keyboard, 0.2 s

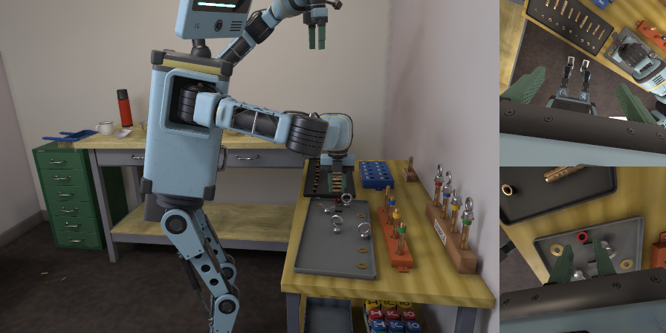R 276 497 1201, 0 100 0, 97 0 -25, 31. L 238 22 1393, 1 100 0, 10 0 -99, 110. Base. Camera 558, -2 31 95, 100 6 0

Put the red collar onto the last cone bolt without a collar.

R> f12
